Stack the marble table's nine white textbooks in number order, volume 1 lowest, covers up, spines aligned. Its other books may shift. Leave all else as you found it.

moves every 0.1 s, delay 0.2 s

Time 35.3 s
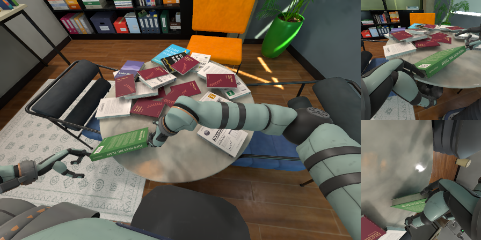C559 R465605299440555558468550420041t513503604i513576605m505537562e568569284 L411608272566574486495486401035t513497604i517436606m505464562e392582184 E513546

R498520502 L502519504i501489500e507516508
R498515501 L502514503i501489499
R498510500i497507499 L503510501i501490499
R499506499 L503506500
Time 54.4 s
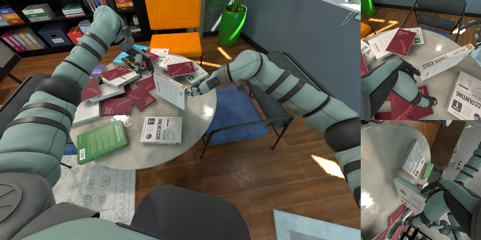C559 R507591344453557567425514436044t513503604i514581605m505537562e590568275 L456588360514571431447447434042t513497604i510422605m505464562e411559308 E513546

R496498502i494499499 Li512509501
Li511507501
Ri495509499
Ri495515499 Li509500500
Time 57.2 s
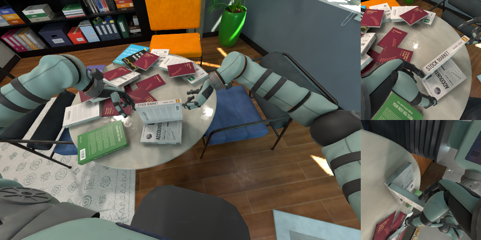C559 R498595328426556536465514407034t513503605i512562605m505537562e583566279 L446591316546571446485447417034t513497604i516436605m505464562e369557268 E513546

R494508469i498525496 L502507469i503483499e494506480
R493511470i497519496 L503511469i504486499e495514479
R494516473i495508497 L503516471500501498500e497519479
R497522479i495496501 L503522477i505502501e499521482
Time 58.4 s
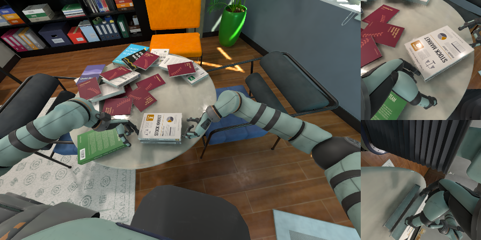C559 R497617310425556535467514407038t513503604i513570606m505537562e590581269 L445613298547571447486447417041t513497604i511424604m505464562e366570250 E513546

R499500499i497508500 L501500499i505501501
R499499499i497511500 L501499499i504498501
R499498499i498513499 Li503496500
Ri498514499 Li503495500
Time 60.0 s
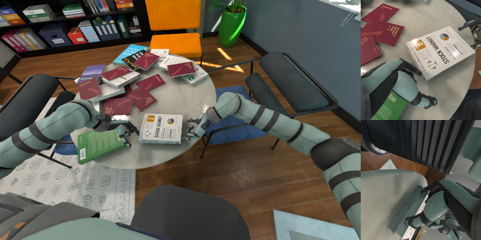C559 R497618311425556536466514407043t513503604i513580605m505537562e589581269 L444614299547571447485447416041t513497604i513424606m505464562e367571249 E513546

R505496498i499497500 L496497500i501499500
R504494498i501498501 L497494499i499502500
R502490499i502499501 L499490499i498504500
R502483499 L499483499
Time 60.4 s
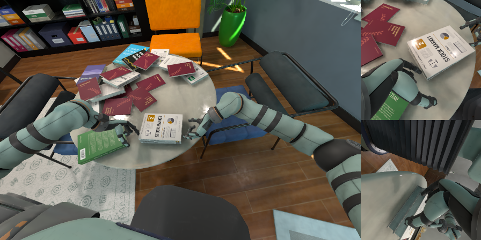C559 R499617311425556536465514407041t513503604i511577605m505537562e591581268 L443614298547570446484447417042t513497604i515420605m505464562e366571248 E513546

R502477499i501499500 L499477499
R504476499 L497476499i499501500e497486503
R505478498 L496478499e498488502
R504486499 L498486499e499493502
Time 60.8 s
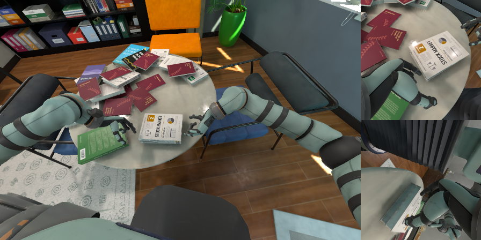C559 R500610311426556537465514407041t513503604i512576606m505537562e593578269 L442606298547570447484447417041t513497604i513424605m505464562e365566249 E513546

hold
L500498499
hold
hold
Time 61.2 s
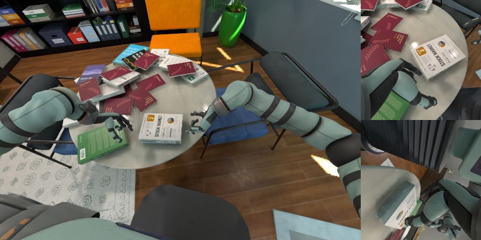C559 R501605311426556536465514407040t513503604i512575605m505537562e594576269 L441602298547570446484447417040t513497604i513424605m505464562e364562249 E513546

B502496505
B505489515
B509480527
B512472537
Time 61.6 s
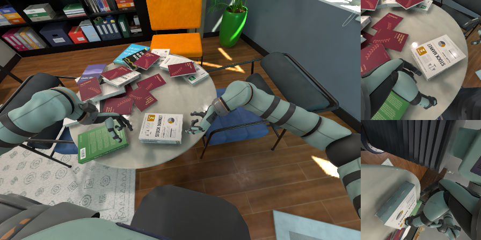C559 R501605311426556536465514407040t513503604i512575605m505537562e595576268 L441602299547570446484447417040t513497604i513424605m505464562e365562250 E513546

B516465547
B519459556
B522454563
L500499500 B524450569
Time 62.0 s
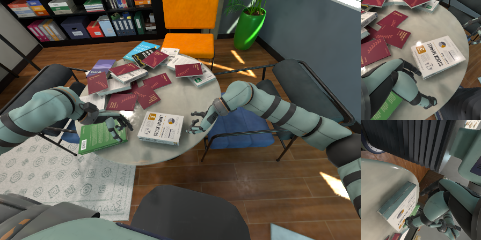C559 R501606311425556537465514407040t513503604i512575605m505537562e594576267 L441602299547570446484447417040t513497604i513424605m505464562e363562252 E513546

B526448573
B527446575
B528445576
B527446575
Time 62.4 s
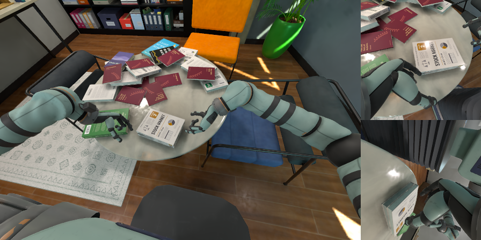C559 R501606311425556536465514407040t513503604i512575605m505537562e593576266 L441602299547570446484447417040t513497604i513424605m505464562e362562253 E513546

B525449571
B523452566
B521456560
B518462552
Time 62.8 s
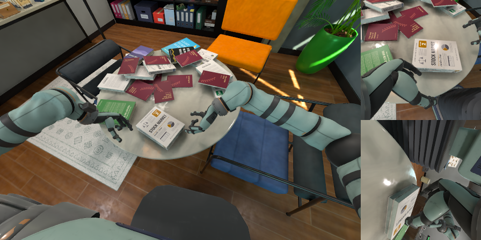C559 R500606311425556536465514407040t513503604i512575605m505537562e592576266 L440602299547570446484447417040t513497604i513424605m505464562e362562252 E513546

B515469543
B511476533
B507484522
B503493510
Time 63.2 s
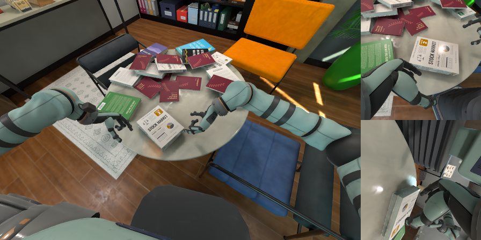C559 R500606310425556536465514407040t513503604i512575605m505537562e593576267 L440602299547570446484447417040t513497604i513424605m505464562e362562250 E513546

hold
hold
hold
hold
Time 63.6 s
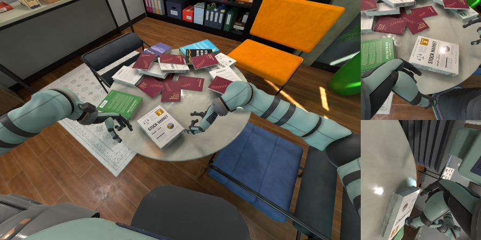C559 R501605310425556536465514407040t513503604i512575605m505537562e594576269 L441602298547570446484447417040t513497604i513424605m505464562e364562248 E513546

hold
hold
hold
hold
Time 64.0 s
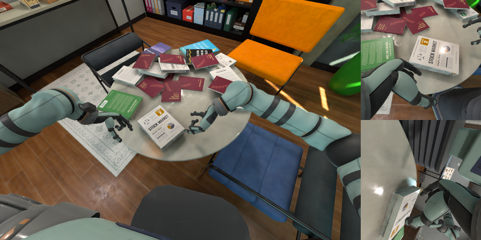C559 R501606311425556536465514407040t513503604i512575605m505537562e594576269 L441602299547570446484447417040t513497604i513424605m505464562e364562249 E513546

hold
R501497499e501503502 L501497499e500501502
Re503506504 Le499503503
Re504509507 Le499505503
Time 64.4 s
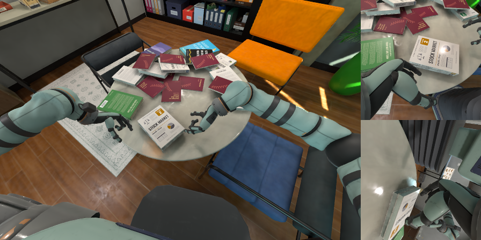C559 R501605310425556536465514407040t513503604i512575605m505537562e594575269 L441602299547570446484447417040t513497604i513424605m505464562e364562249 E513546

Re505510508 L500497499e499507503
Re505512509 Le499509503
R500496499e505514510 Le500511504
Re505516511 Le500513504
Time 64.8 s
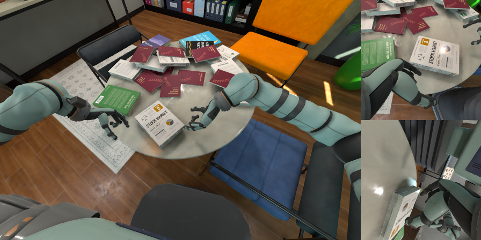C561 R500598306426556536465514407040t513503604i512575605m505537562e595571267 L439594294547570447484447417040t513497604i513424605m505464562e363557245 E513546

Re505516512 Le500515505
Re504517513 Le501516506
R501498498e504517513 Le501516506
Re503516512 Le501516507
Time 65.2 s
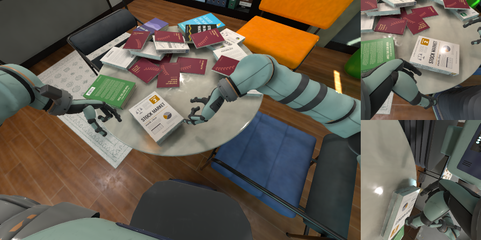C564 R498585300425556536465514407040t513503604i512575605m505537562e596566266 L438581287547570447485447416040t513497604i513424605m505464562e361550239 E513546

R500498499e502514511 L501498498e501514507
Re501512510 Le501512506
R500499499e501511508 L501499499e501509506
Re500508505 Le501506505
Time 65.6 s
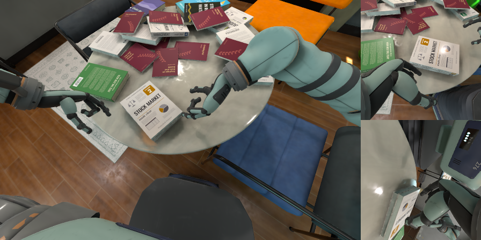C567 R496573293425556536466514407040t513503604i512575605m505537562e596560265 L436569280548570447485447416040t513497604i513424605m505464562e360546233 E513546

R501500498
R501499498 L500499498
hold
hold
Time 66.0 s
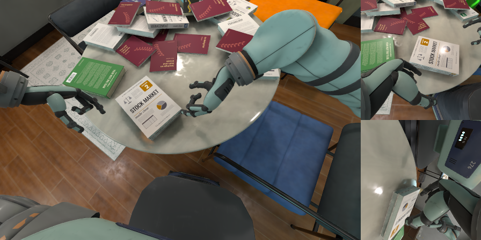C568 R496569291425556536466514407040t513503604i512575605m505537562e596559265 L436565278548570447485447416040t513497604i513424605m505464562e360545232 E513546

hold
hold
E501493
E503472
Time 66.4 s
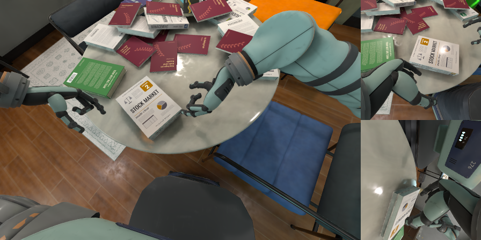C568 R496569291425556535466514407040t513503604i512575605m505537562e596559266 L436565278548570447485447416040t513497604i513424605m505464562e360545232 E513546

E505444
E507424
E507423
E505445
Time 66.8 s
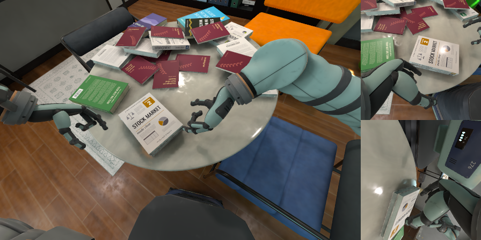C560 R496571288426556537465514407040t513503604i512575605m505537562e596562261 L436568276547570446484447417040t513497604i513424605m505464562e360547231 E514538

hold
hold
hold
hold
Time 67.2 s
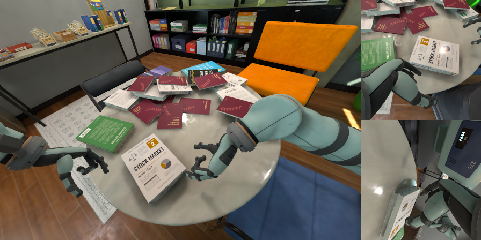C547 R497576285426556538463514408040t513503604i512575605m505537562e596566256 L437572274546570445482447417040t513497604i513424605m505464562e359552230 E515524

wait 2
L501492499
L501485499
L500479499
L500475498
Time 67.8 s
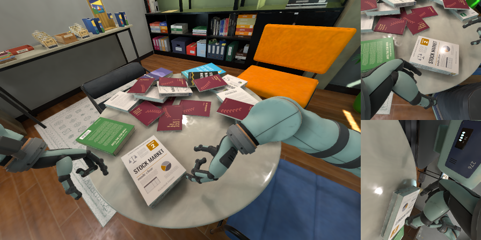C546 R497576285426556538463514408040t513503604i512575605m505537562e596566256 L437571274546570445482447417040t513497604i513424605m505464562e359551231 E515524

L501477498
L501482499
L500490499
hold
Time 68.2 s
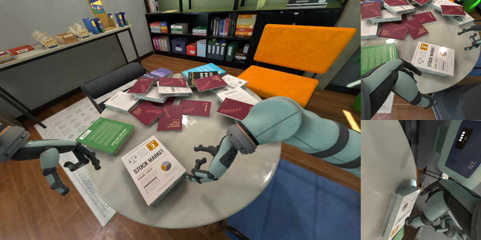C546 R497576285426556538463514408040t513503604i512575605m505537562e596566256 L437562274546570446482447417040t513497604i513424605m505464562e359547233 E515524

hold
hold
L502498500501500500500
L503498503502500498500
L505497508504500496500
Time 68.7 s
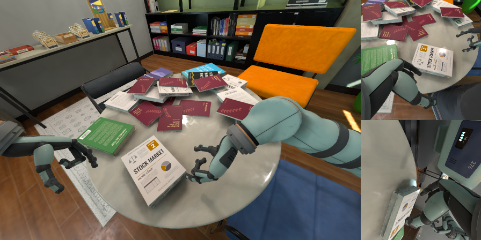C546 R497576285426556538463514408040t513503604i512575605m505537562e596566256 L437560274546570445482447417040t513497604i513424605m505464562e360546233 E515524

L507496513507501495500
L510496518510501494500
L512494524513501492500
L513492529517502490500
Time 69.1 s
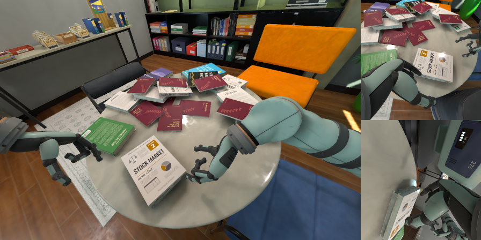C546 R497576285426556538463514408040t513503604i512575605m505537562e596566256 L439559278549571449479453414040t513497604i513424605m505464562e360547235 E515524

L513490534521502490500
L514487538525502490500
L515483541529502490500e505507516
L516480544533502491500e505506517
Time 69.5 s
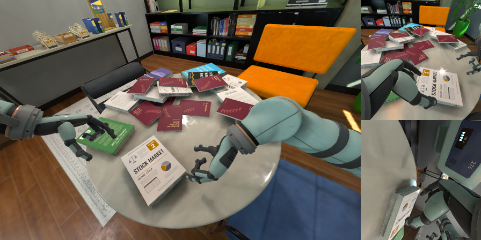C546 R497576285426556538463514408040t513503604i512575605m505537562e596566256 L444557292558574466471479407040t513497604i513424605m505464562e361550240 E515524

L515476546538503492500e506506518
L515470545543503494500e507507520
R500499498 L514466541547502496500e508506521
L515463536551502498500e509505522
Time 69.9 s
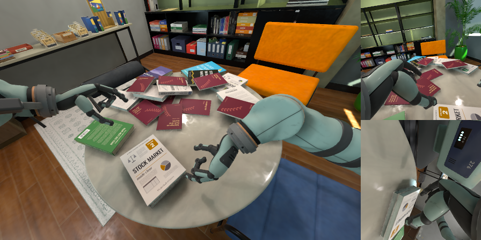C546 R497575284426556538463514408040t513503604i512575605m505537562e596566255 L451548312567574499467529410040t513497604i513424605m505464562e363552247 E515524

L516459529555502501500e511503524
L518457520558501503500e512501525
L519458509560501503500
L520461500563500505500
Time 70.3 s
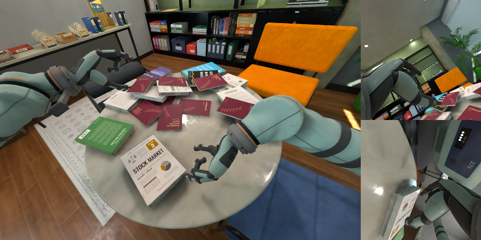C546 R497575284426556538463514408040t513503604i512575605m505537562e596566255 L458532331570554547465583457040t513497604i513424605m505464562e367553256 E515524

L517469502565496507500e519507530
L516483515562490509500e525513535
L521498528556484511500e534520540
L534508533552481513500
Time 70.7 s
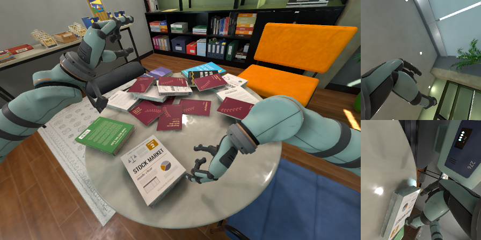C546 R497576284426556538463514408040t513503604i512575605m505537562e596566255 L466514335566498575457581541040t513497604i513424605m505464562e373554268 E515524

L552514529551483517500
L568518519551486520500
L580521508552490523500
L585524499553493525500
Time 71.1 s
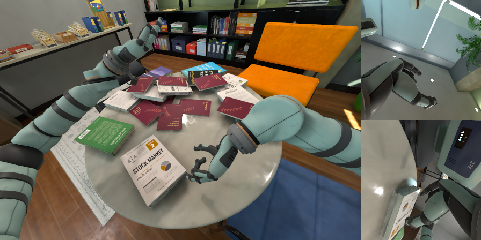C546 R497575284426556538463514408040t513503604i512575605m505537562e596566255 L481515348554448566432519571040t513497604i513424605m505464562e391561285 E515524

L581525492558496526500
L568525488563500526500
L547522490563503525500
L528518494559506522500
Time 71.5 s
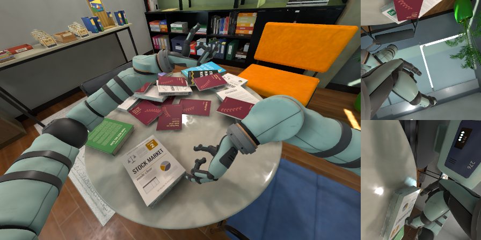C546 R497575284426556538463514408040t513503604i512575605m505537562e596566255 L517526347571432517433440544040t513497604i513424605m505464562e417556299 E515524

L515516498554508519500
L507514502548510518500
L502512505543511518500
L498509506538511518500
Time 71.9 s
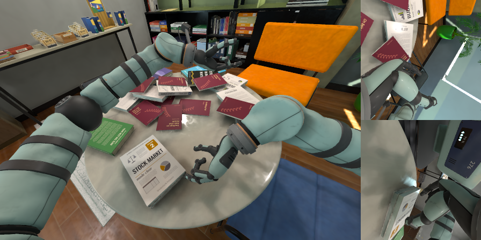C546 R497575284426556538463514408040t513503604i512575605m505537562e596566255 L532537343587470461459412475040t513497604i513424605m505464562e431544303 E515524

L495506506532510516500
L493503507527510515500
L492501507522509513500
L492500505518507511500
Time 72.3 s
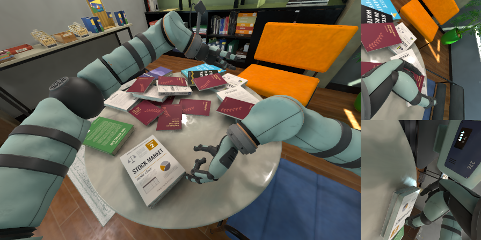C546 R497575284426556538463514408040t513503604i512575605m505537562e596566255 L532543346579522443472431433040t513497604i513424605m505464562e438533302 E515524

L493499503513505509500
L495498502509504506500
L498499500505502503500
L499499499
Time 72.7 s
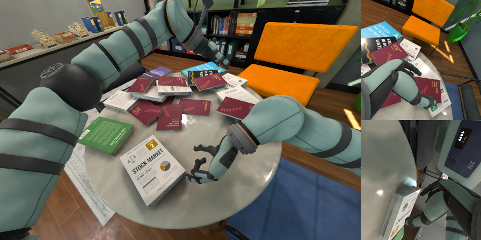C546 R497575284426556538463514408040t513503604i512575605m505537562e596566255 L528545349566551445474447419040t513497604i513424605m505464562e441526301 E515524

hold
hold
hold
hold
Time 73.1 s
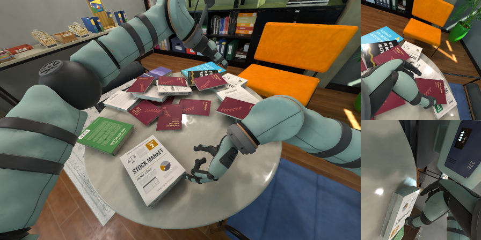C546 R497575284426556538463514408040t513503604i512575605m505537562e596566255 L528545350564555446474450417040t513497604i513424605m505464562e442526301 E515524

hold
L498499497
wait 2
L500499498
L500506498
L500515498
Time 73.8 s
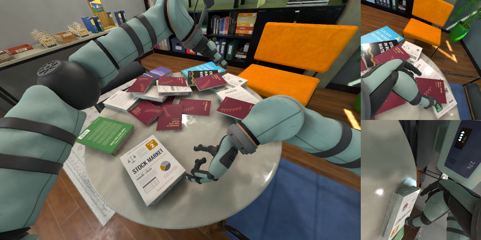C546 R497575284426556538463514408040t513503604i512575605m505537562e596566255 L527545350564555446474450417040t513497604i513424605m505464562e441526301 E515524

L499527498
L499537498e498527505
L499541499
L499540499
